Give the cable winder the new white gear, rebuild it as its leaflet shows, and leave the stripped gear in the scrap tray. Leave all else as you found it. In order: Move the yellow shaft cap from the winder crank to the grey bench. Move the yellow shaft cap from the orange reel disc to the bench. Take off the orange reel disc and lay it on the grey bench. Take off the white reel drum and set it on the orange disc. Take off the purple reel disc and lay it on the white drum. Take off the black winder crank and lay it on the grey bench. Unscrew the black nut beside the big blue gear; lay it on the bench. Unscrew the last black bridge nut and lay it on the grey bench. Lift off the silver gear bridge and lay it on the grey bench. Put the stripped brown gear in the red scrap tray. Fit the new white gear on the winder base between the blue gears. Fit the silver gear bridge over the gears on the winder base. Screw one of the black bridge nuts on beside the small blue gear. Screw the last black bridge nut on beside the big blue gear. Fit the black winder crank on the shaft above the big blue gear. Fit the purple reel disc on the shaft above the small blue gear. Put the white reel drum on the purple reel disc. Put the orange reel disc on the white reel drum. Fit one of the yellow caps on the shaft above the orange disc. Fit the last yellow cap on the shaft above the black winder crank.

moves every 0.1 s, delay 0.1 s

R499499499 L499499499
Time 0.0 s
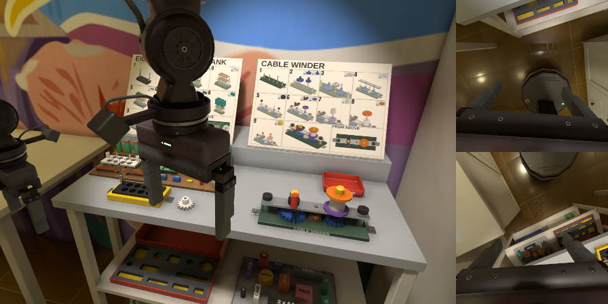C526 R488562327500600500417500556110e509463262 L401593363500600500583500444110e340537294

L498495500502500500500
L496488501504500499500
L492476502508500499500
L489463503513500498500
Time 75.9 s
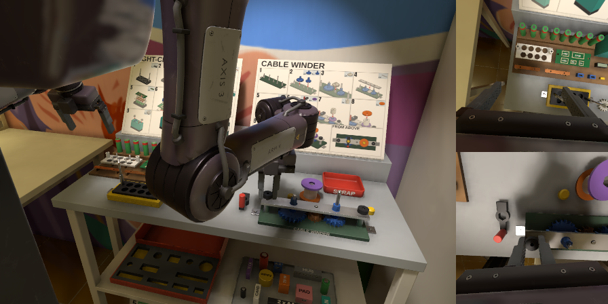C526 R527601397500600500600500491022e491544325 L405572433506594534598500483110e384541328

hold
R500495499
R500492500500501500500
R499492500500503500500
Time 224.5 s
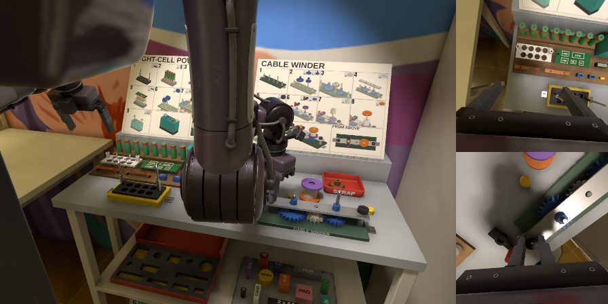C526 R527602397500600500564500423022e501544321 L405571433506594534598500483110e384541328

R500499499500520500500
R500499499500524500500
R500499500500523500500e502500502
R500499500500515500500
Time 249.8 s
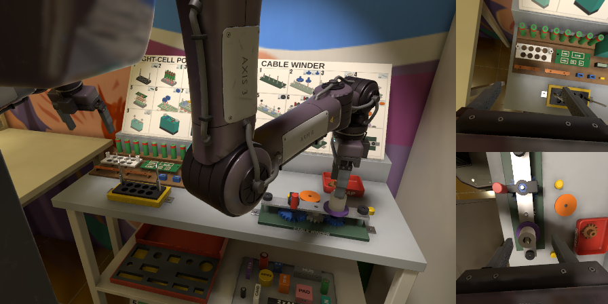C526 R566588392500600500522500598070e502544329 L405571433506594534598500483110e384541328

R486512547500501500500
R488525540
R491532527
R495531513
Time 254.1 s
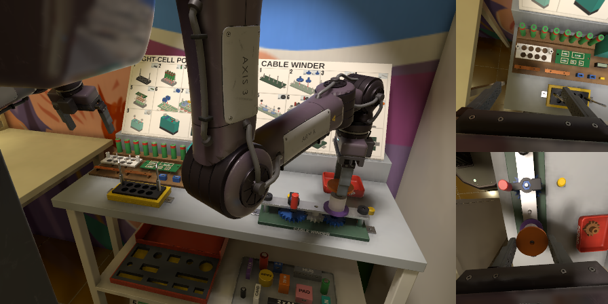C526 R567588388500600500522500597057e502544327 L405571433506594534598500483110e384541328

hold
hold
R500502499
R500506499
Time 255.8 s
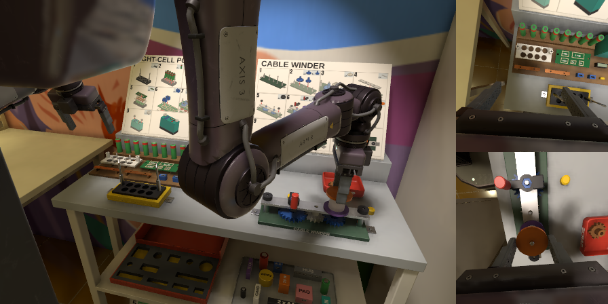C526 R567593388500600500522500597057e500544327 L405571433506594534598500483110e384541328

hold
hold
hold
R500497499
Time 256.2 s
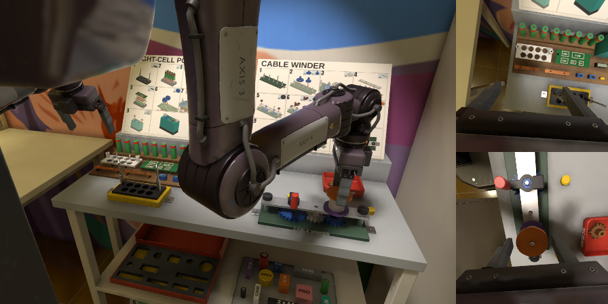C526 R567593388500600500522500597070e500544327 L406571433506594534598500483110e384541328

R500492499
R500490500
R499490500
R504492507
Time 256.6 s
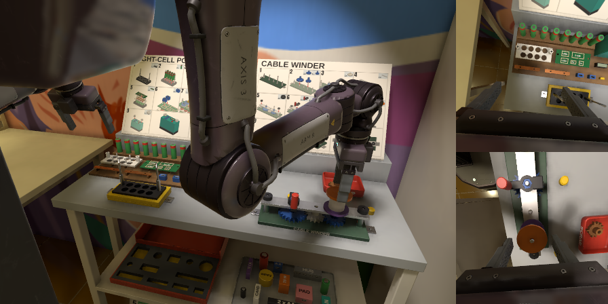C526 R567590388500600500522500597070e501544327 L406571433506594534598500483110e384541328

R511496519
R521499529
R534500532
R543503523
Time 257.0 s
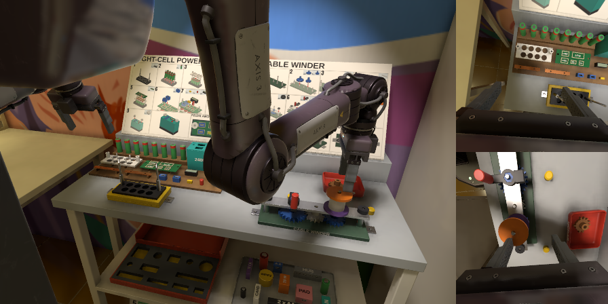C526 R574589397500600500522500597070e508544333 L405571433506594534598500483110e384541328

R547511508
R539520498
R525527495
R512528496
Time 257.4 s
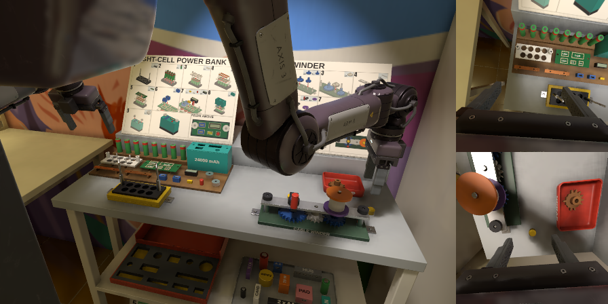C526 R593596400499600500523501597070e520540345 L406571433506594534598500483110e384541328

R504524497
R500516499
R499508499
hold
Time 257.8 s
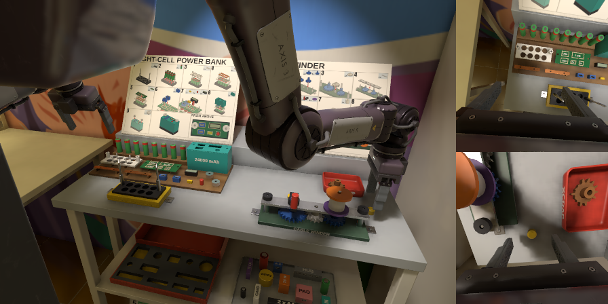C526 R595605400500600500522500597070e522538348 L406571433506594534598500483110e384541328

hold
hold
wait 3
R498499499
hold
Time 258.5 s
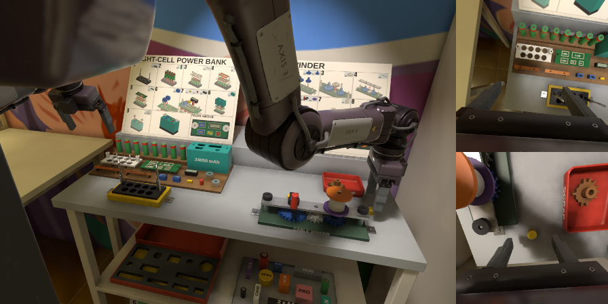C526 R595606400500600500522500597070e522539348 L406571433506594534598500483110e384541328

hold
hold
R499505500500500500464
R499512500
R499516499
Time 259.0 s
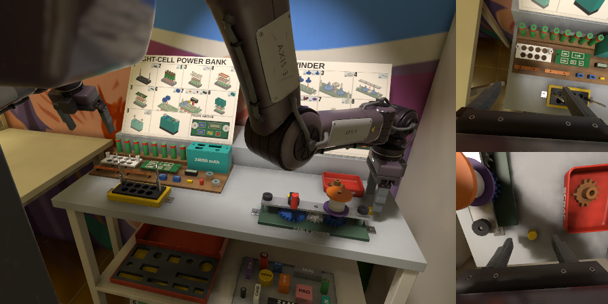C526 R595607400500600500522500597070e522538348 L406571433506594534598500483110e384541328

R499517499
R499511500
R499505500
R499501499
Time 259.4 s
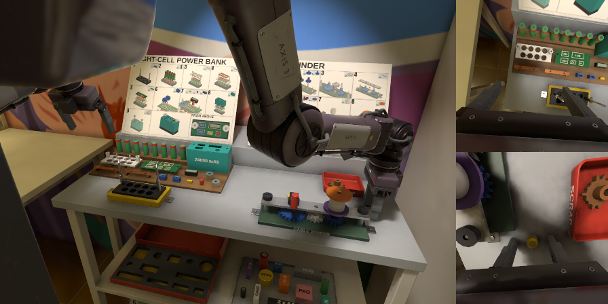C526 R595614400500600500522500597047e523538349 L406571433506594534598500483110e384541328

hold
hold
hold
R499499499501500500466
hold
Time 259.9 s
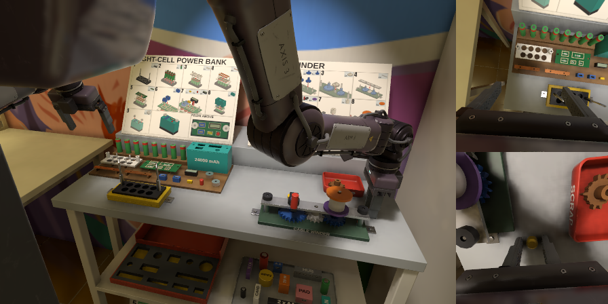C526 R595614400500600500522500597034e523538349 L406571433506594534598500483110e384541328

hold
hold
hold
hold
hold
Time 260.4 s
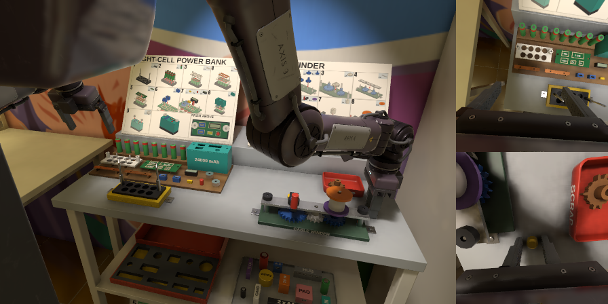C526 R595614400500600501522499597034e523538349 L406571433506594534598500483110e384541328

hold
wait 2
R499498499
R499495499
R499489499
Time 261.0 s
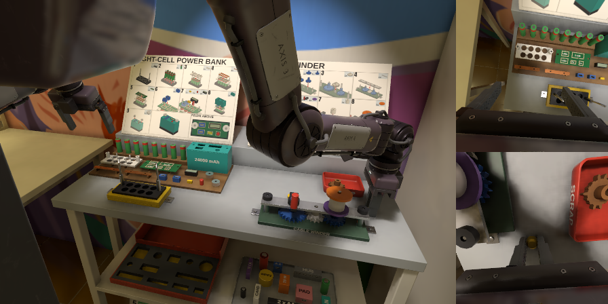C526 R595614400500600501522499597019e523538349 L406571433506594534598500483110e384541328

R499480500
R495469500
R490461501
R478458501
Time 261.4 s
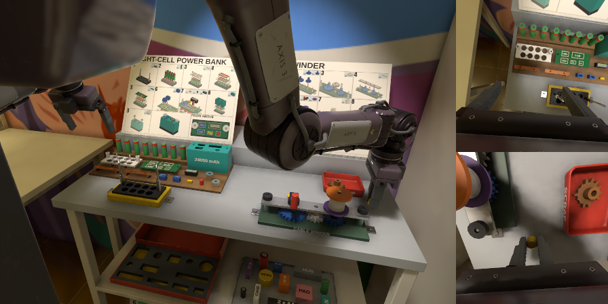C526 R594606400500600501522499597019e521539348 L406571433506594534598500483110e384541328

R462460502499500500500
R454470495
R454484483
R462494473e471507471
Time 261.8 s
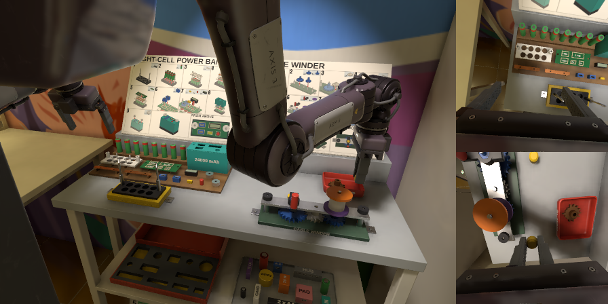C526 R580589401501600500522500597019e514542339 L406571433506594534598500483110e384541328

R473499469
R483500473
R491500484
R496500493
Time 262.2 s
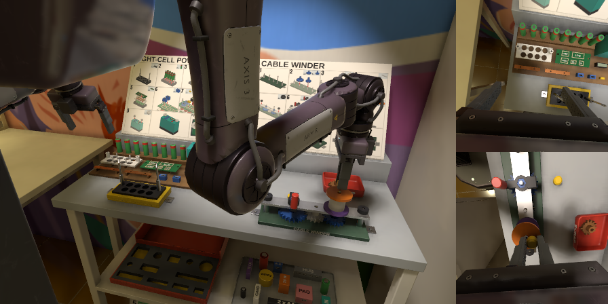C526 R567588389501600500522500597019e502544328 L405571433506594534598500483110e384541328

hold
R499500499
hold
hold
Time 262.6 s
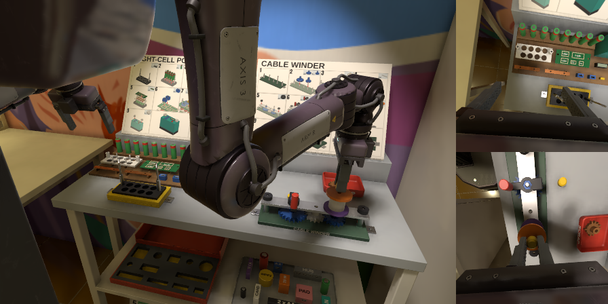C526 R566588388500600500522500597019e501544327 L406571433506594534598500483110e384541329

hold
R500500499
R500501499
R499502499
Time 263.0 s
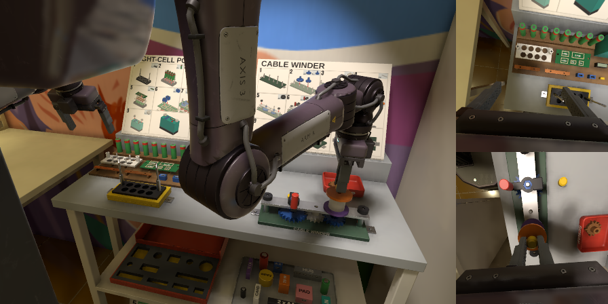C526 R567588388500600500523500597019e501544327 L405571433506594534598500483110e384541328

R499504499
R499505499
R499504500
R499504500
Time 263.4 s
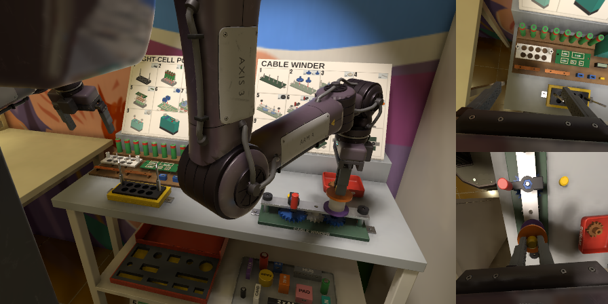C526 R567590388500600500522500597019e500544327 L406571433506594534598500483110e384541328

R499504499
R499505499
R499506499
hold
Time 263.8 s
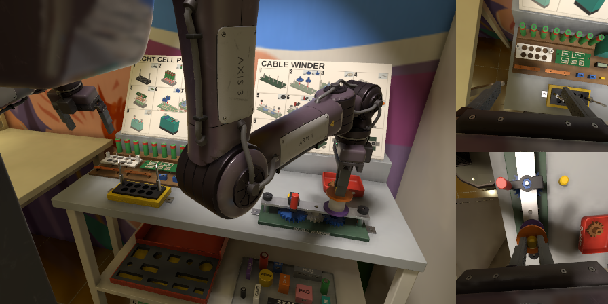C526 R567591388501600500523500597019e500544327 L405571433506594534598500483110e384541328

hold
R499503499
R499500499
R499499499
R499497499
hold
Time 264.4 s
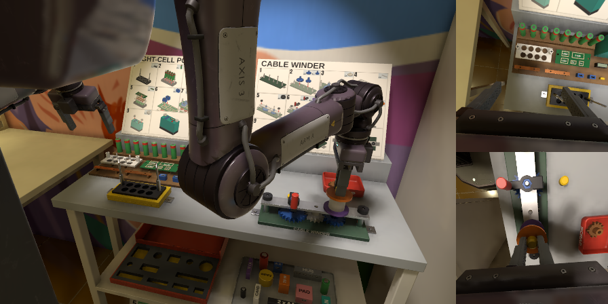C526 R567591388500600500523500597019e500544327 L406571433506594534598500483110e384541329

hold
R499497499500500500515
hold
hold
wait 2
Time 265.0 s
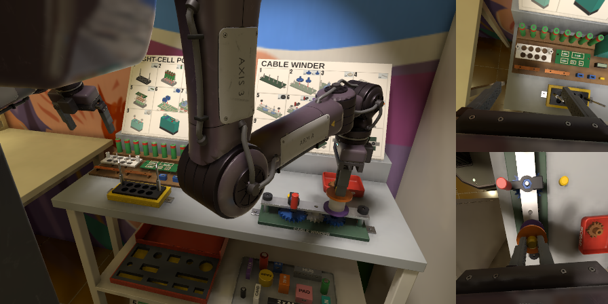C526 R567591388500600500523500597019e500544327 L406571433506594534598500483110e384541328

hold
R499498499
R499495499
R499490499
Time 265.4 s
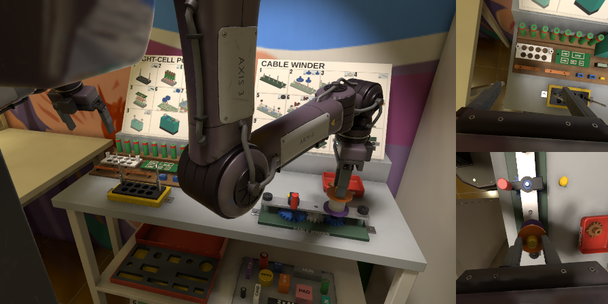C526 R566590388500600500523500597034e500544327 L405571433506594534598500483110e384541328

R499485499
R495486505
R487493514
R478501524
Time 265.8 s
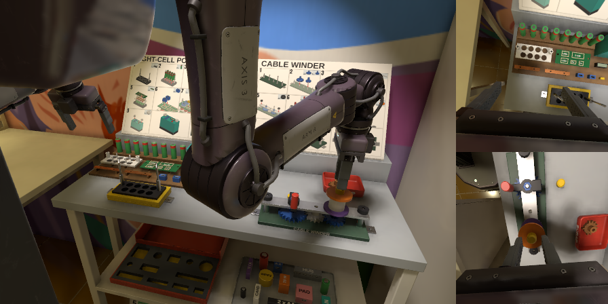C526 R566585389500600500522500597034e502544327 L406571433506594534598500483110e384541328

R470508534
R466517539
R467528538
R473533531
